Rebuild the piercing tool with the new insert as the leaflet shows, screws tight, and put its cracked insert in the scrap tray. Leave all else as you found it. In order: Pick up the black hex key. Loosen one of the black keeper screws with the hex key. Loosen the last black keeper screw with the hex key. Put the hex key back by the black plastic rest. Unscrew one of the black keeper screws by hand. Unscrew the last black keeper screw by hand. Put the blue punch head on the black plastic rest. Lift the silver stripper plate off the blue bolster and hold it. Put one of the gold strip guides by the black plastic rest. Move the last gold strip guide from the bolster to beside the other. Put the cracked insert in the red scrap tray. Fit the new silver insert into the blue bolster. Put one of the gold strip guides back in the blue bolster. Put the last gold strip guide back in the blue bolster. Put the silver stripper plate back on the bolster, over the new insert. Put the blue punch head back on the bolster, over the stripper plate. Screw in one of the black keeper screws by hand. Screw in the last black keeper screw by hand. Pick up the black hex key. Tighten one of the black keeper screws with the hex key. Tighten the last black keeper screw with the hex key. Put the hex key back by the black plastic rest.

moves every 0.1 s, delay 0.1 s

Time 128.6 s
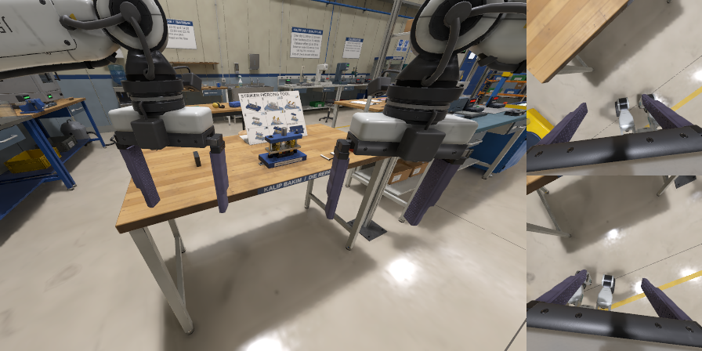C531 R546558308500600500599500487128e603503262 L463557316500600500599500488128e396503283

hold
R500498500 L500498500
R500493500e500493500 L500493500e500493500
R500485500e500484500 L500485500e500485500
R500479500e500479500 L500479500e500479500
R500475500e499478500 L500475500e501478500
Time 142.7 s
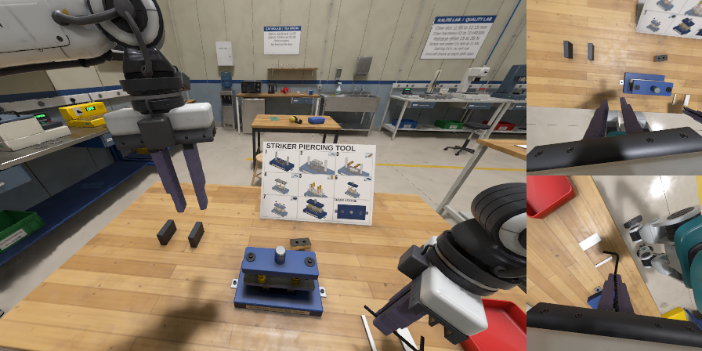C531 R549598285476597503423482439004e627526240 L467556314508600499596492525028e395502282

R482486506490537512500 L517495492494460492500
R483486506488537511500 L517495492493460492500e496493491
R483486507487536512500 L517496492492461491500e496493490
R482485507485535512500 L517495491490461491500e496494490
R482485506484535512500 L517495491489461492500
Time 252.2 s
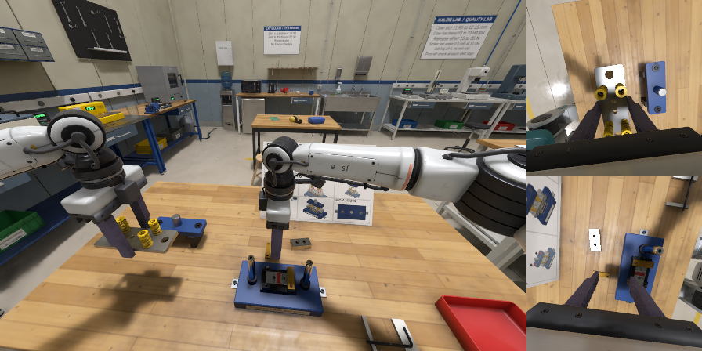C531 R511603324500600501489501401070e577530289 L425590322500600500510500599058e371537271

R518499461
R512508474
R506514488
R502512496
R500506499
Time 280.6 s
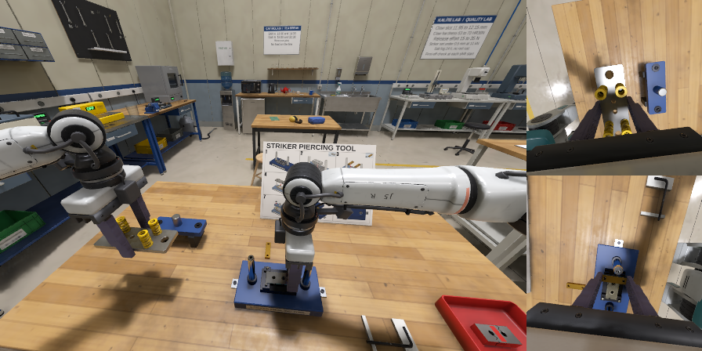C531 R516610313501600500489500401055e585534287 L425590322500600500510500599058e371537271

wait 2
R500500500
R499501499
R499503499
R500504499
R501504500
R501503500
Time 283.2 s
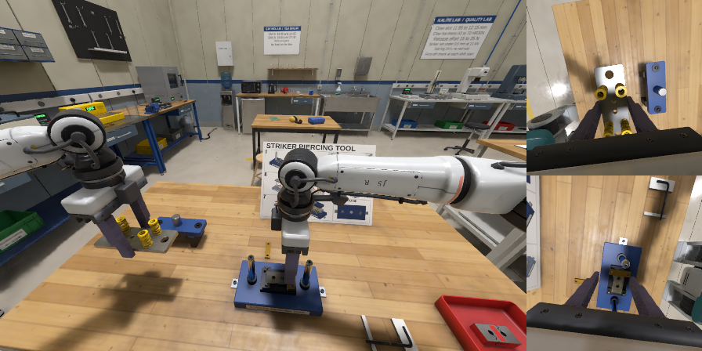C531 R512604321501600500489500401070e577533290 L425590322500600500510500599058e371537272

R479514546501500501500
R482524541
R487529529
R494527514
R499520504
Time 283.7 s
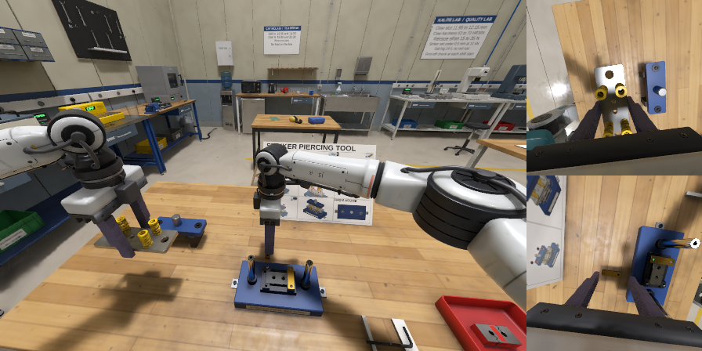C531 R503615341500600499489499401070e560541293 L425590322500600500510500599058e371537271

R500511501
R500505500
hold
hold
hold
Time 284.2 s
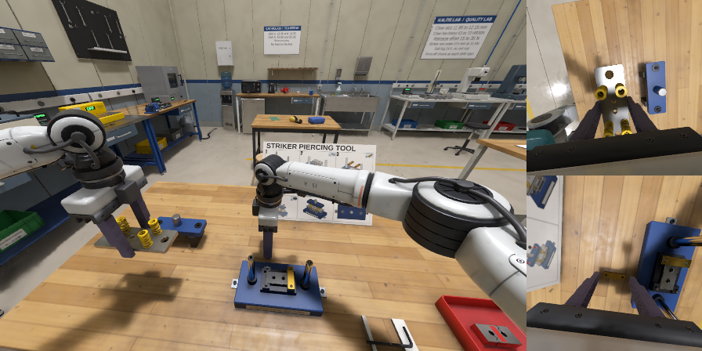C531 R503619342500600500489500401070e560543293 L425590322500600500510500599058e371537271

R499508500
R498516500500499500500
R498517499
R500512499
R500506500
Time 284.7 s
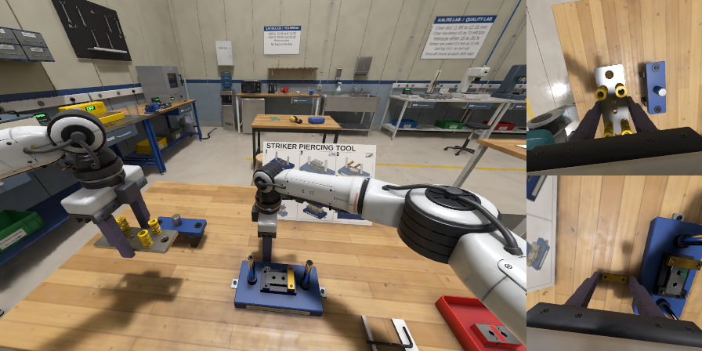C531 R503626342500600500490500400070e559546293 L425590322500600500510500599058e371537271

hold
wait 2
R500499499500500500460
R501499499500500500460
R501500500500500500460
R500500500
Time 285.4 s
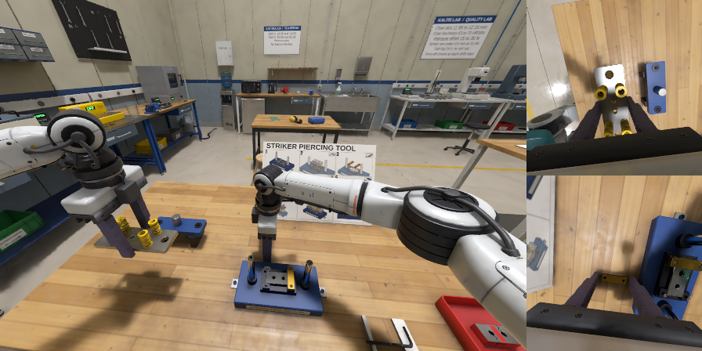C531 R503626342500600500490500400058e559547293 L425590322500600500510500599058e371537271

R500500499500500500460
R500500499501500500490
R500496500501500500490
R500490500500500501490
R500480500
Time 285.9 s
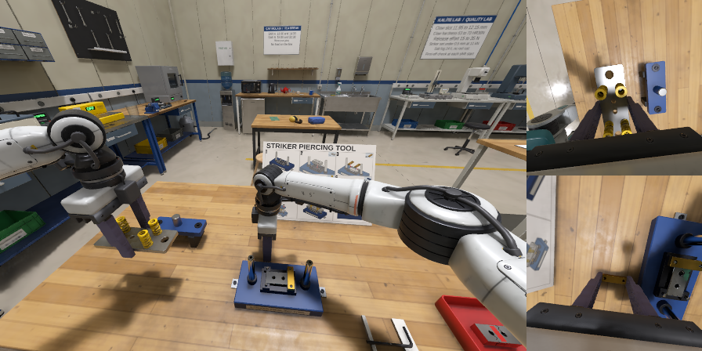C531 R502624342500600500490500400055e559546293 L425590322500600500510500599058e371537271

R501469500500500500500
R500463493
R499464482
R499473470
R499485460499501500500e520484496
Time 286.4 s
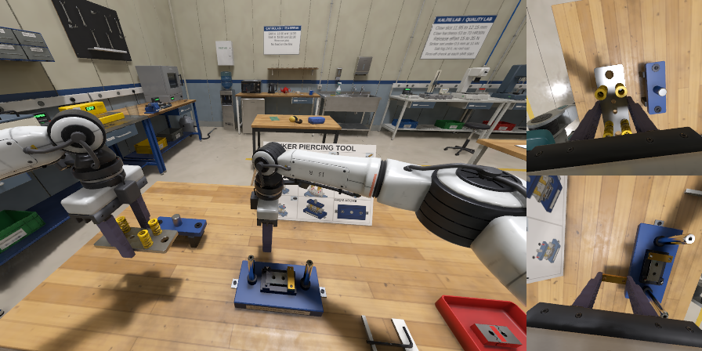C531 R502607335500600501490501400055e565536292 L425590322500600500510500599058e371537271

R499494454
R498498453
R498502462499501500500
R499509478
R500512491
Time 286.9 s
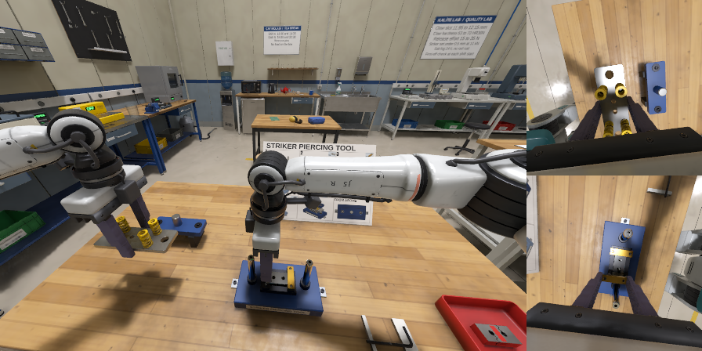C531 R501607315500600501489501401055e572532291 L425590322500600500510500599058e371537272

R500509497
hold
R500501500
R500501500
hold
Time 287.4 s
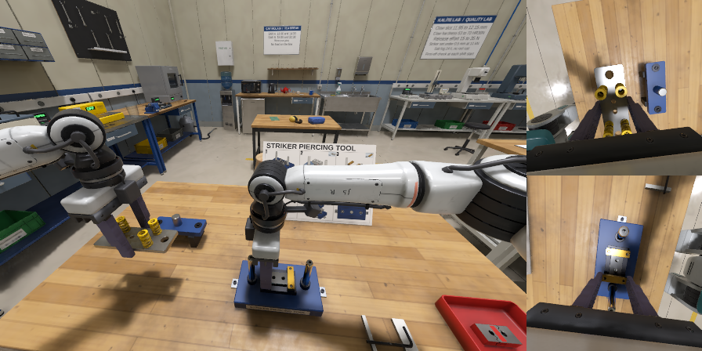C531 R501610314500600500489500401055e572534291 L425590322500600500510500599058e371537271

hold
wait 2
R500501500500499499500
R500502500
R500503499
R500503499
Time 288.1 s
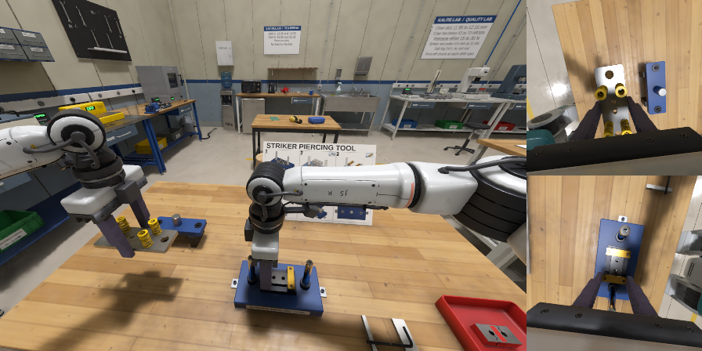C531 R501611314501600500489500401055e571534291 L425590322500600500510500599058e371537271

R500503499
R500503500
R500503500
R500504500
R500504500
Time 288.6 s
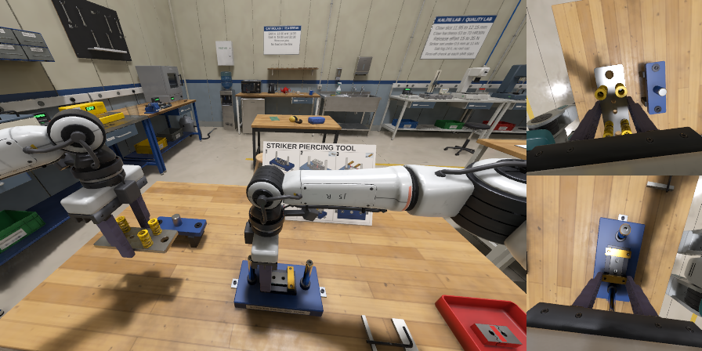C531 R501613314501600500489500401055e571535291 L425590322500600500510500599058e371537271

hold
R500501500
hold
hold
R500500500
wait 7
R500500500500500500515
hold
hold
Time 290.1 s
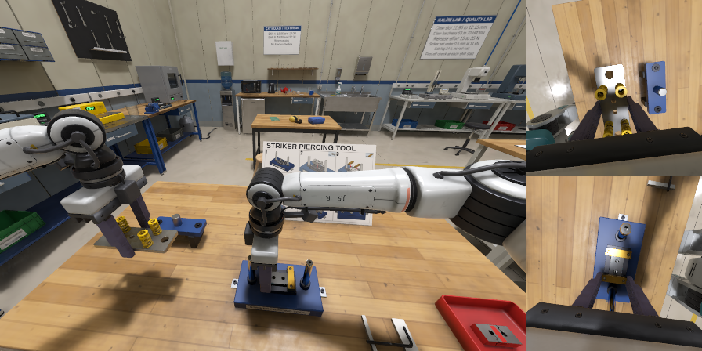C531 R500613314501600500489500401070e571536291 L425590322500600500510500599058e371537271

hold
R501497499
R501485499
R503472499500498500500 L503497499
R513465496500491500500 L516497498
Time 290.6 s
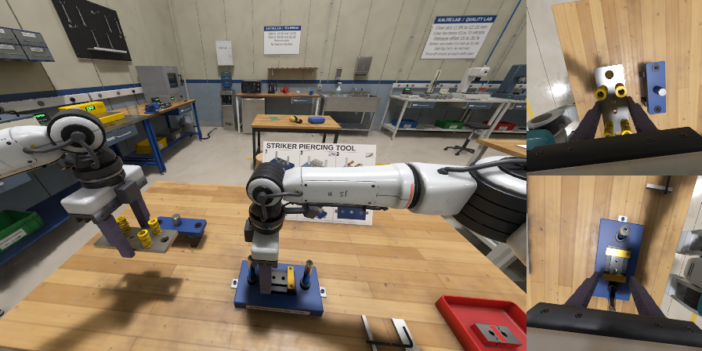C531 R501607314501600500491500400070e572533291 L425590322500600500510500599058e371537272

R525464493500483500500 L530497497
R535468491500476500500 L542496496
R541474490499471500500 L548496495
R544481489499468500500 L550497495
R546487489499467500500 L550498496e528492528
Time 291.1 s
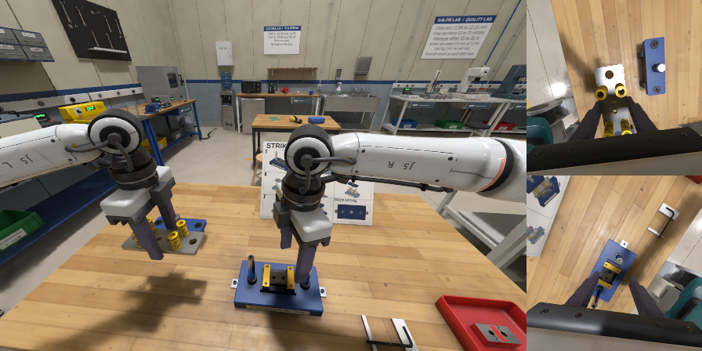C531 R522591308500600501542501409070e590527283 L450590319500600500510500599058e382534285

R547492488499466499500 L549498496500501499500e531492527
R548494488499465499500 L549497495e532492525
R549495488500465499500 L549497495e536491524
R549496488500466500500 L549497495
R548496488499466499500 L550496496
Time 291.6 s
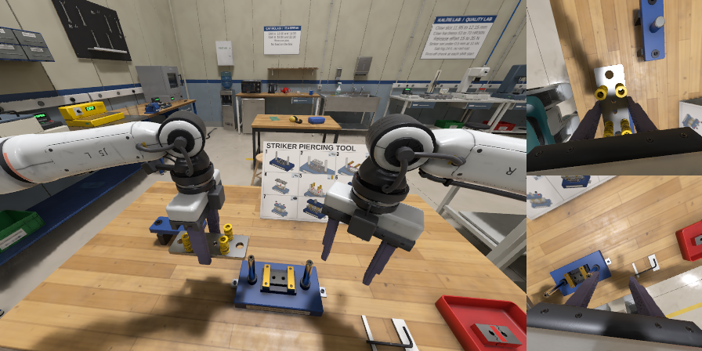C531 R545588302500600501585501448070e612531268 L474590317500600500511500599058e401530299

R548496488499465499500 L550497496
R548495488499465499500 L549498496
R548495487500465499500e525505461 L548498495
R547495488500466499500e522505461 L548500495
R544496489499468499500e517505465 L543504496
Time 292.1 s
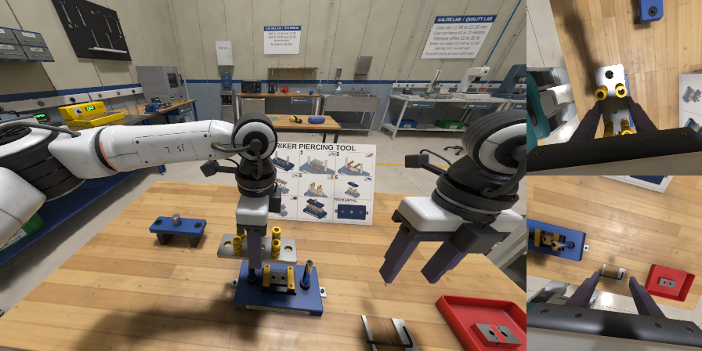C531 R571585295500600501599500510070e627535247 L500590314500600500511500599058e426529306

R535497491499474499500 L527509498
R524497494500482499500 L511512499
R511498497500491499500 L502508500
L500502500500500499500
L499499500
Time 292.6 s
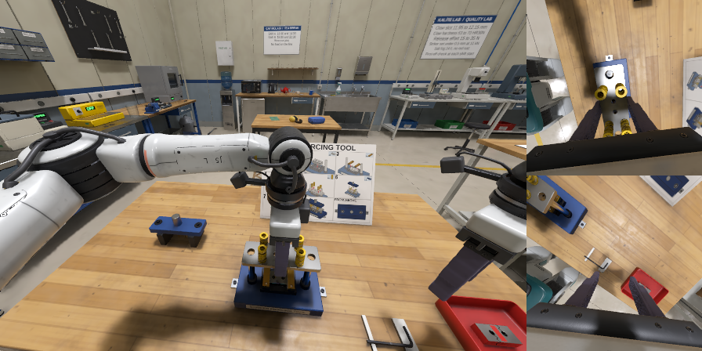C531 R583584292500600500592500538070e630536238 L508595313501600500511500599058e433531307

R500500500500500500500
L500498499
hold
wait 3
L499498500
L499499500
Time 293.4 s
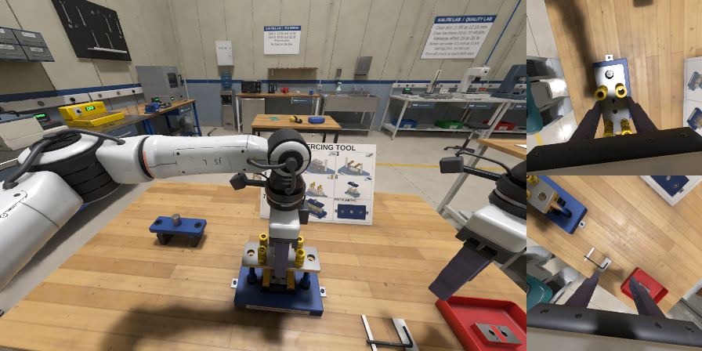C531 R582584293500600500592500538070e630536238 L508596313501600500511500599058e432531307

L499501500
L500501500
L500501500
L500501499
L500501499
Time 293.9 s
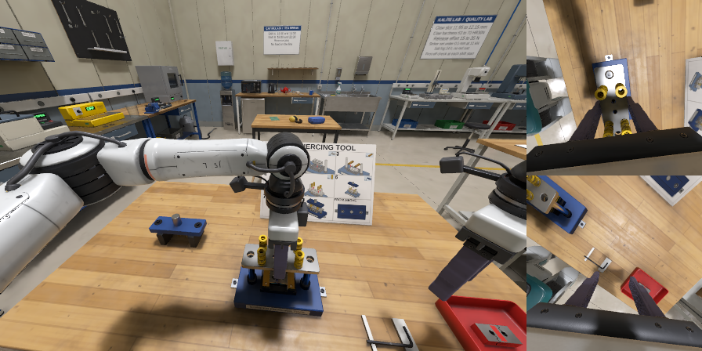C531 R582584293500600500592500538070e630536238 L508598313501600500511500599058e432532307

L500501500
L500501500
L500500500
hold
L500497500501500500500
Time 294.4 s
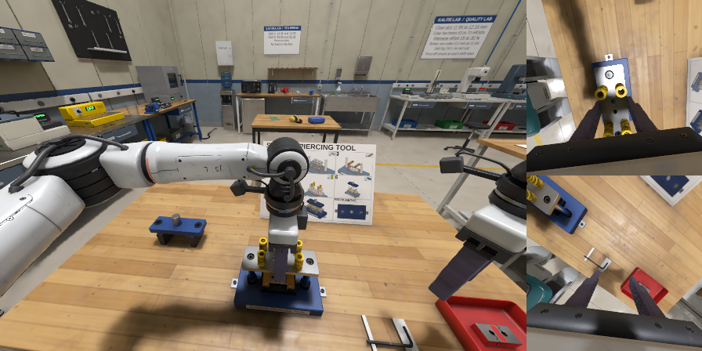C531 R582584293500600500592500538070e630536238 L508599313501600500511500599058e432533308

hold
hold
L500505500
L500516500
L500525500
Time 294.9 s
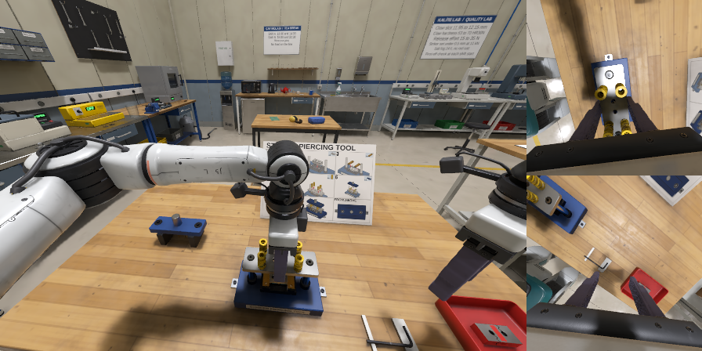C531 R582584293500600500592500538070e630536238 L508605313501600501511499599058e432535308

L500527500
L500521500
L500512500
L500505500
hold
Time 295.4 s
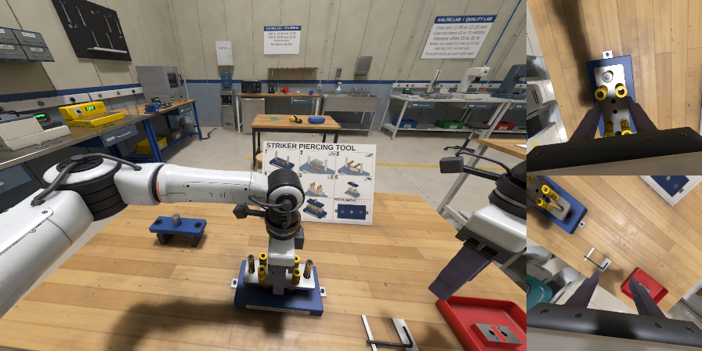C531 R582584293500600500592500538070e630536238 L508614313501600501511499599058e433540308

hold
L500501500500500500516
hold
hold
hold
hold
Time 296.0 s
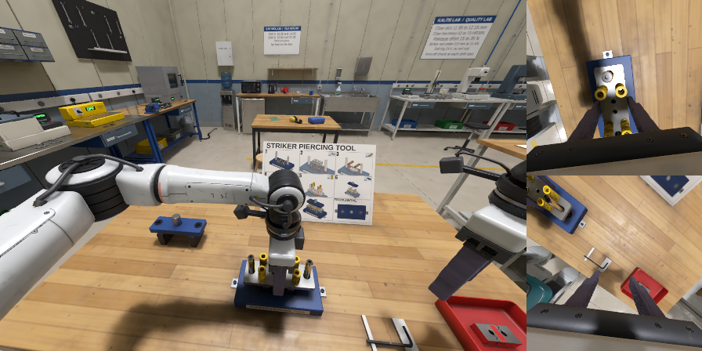C531 R582584293500600500592500538070e630536238 L508614313500600500510500599074e433541308

hold
L500496499
L500482500
L499466501e497478498
L495456502e495474497
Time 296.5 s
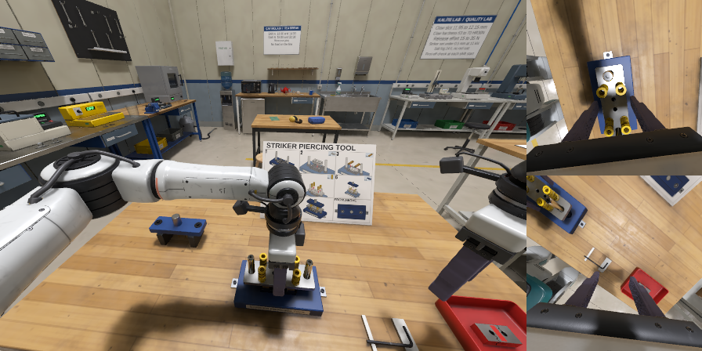C531 R582584293500600500592500538070e630536238 L507604314501600501510499599074e432536308

L487455506
L473465514
L460479521
L453491524
L451498524
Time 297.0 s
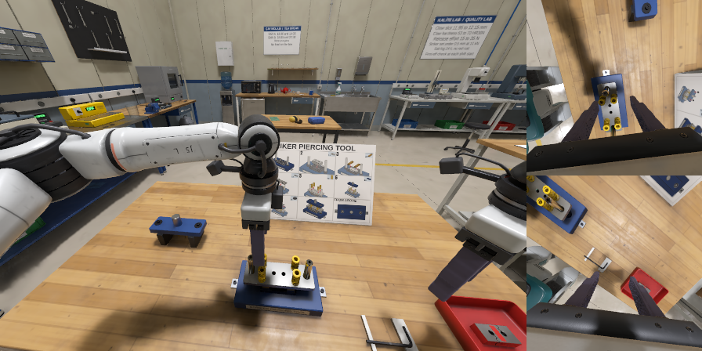C531 R583585293500600500592500538070e630536238 L489591323501600501511499599074e418530305

L451502524
L452503525
L452503526
L451504525500500501500
L451504525
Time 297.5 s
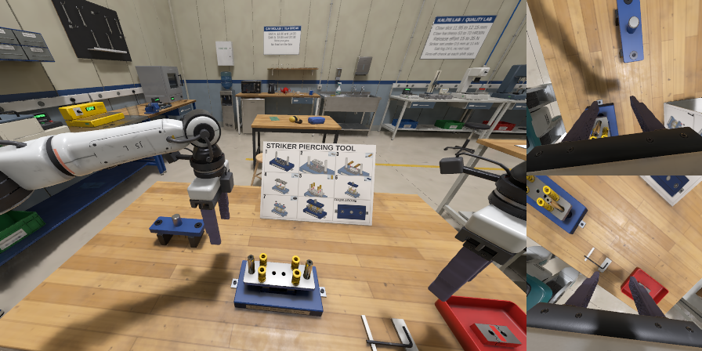C531 R582584293500600500592500538070e630536238 L463593337501600500511500599074e400533299

L451504525
L452504525e482500488
L452504525
L452503525
L455505523
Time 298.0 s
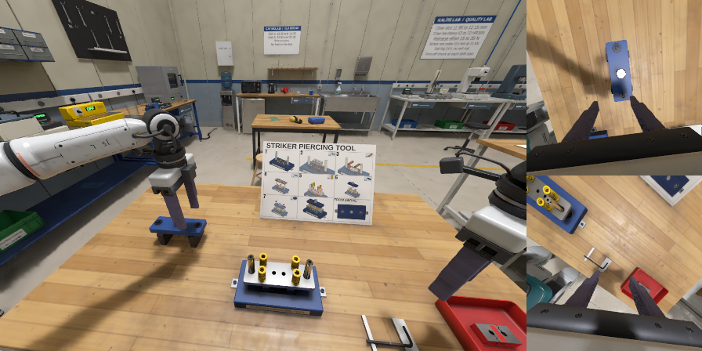C531 R582584293500600500592500538070e630536238 L439594350501600500511500599074e391535293

L467507517
L480509510
L491507505
L498504502
L501502500
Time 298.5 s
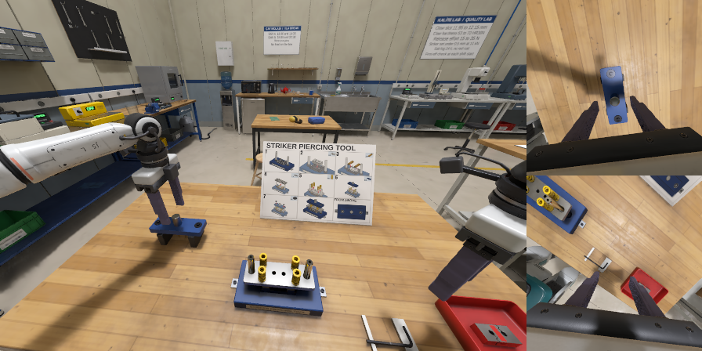C531 R582584293500600500592500538070e630536238 L429598356500600500511500599074e389537292

L501502500
L500501500
hold
hold
L501510500
L501522501
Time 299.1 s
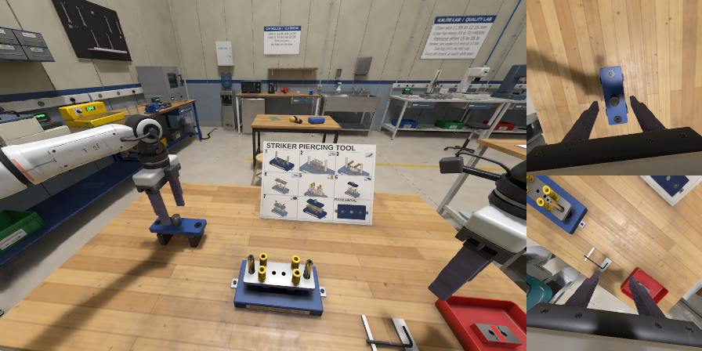C531 R582584293500600500592500538070e630536238 L429599356500600501511499599074e389538292

L500530501
L500531501
L501525500
L501517499
L500509500
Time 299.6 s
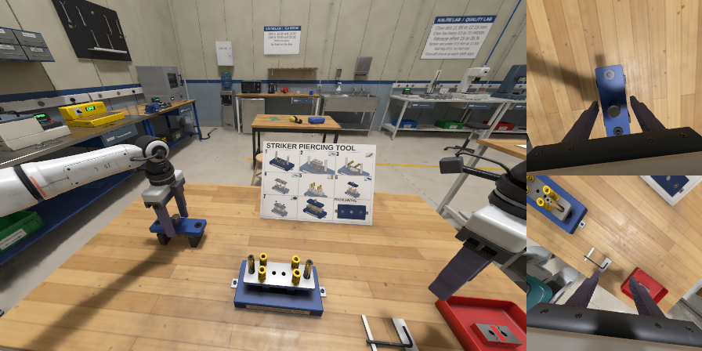C531 R582584293500600500592500538070e630536238 L430613356500600500511500599074e389543292

hold
L500500500
hold
L500499500500500501460
L500499500500500501460
L500500500500500500460
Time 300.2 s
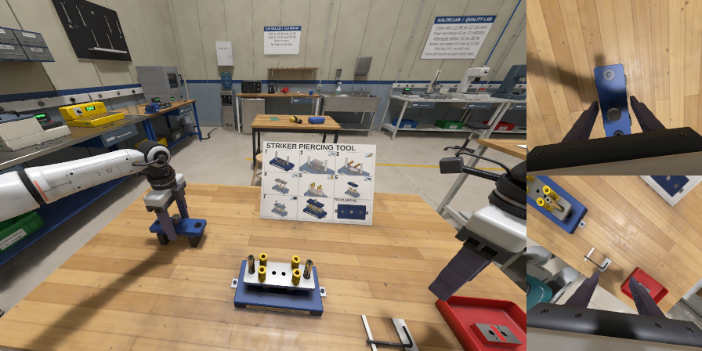C531 R582584293500600500592500538070e630536238 L429614356499600500511500599074e389543293

hold
L500500500500500500460
L500500500500500500490
L500499500500500500490
L500493500500500500490
L500485500
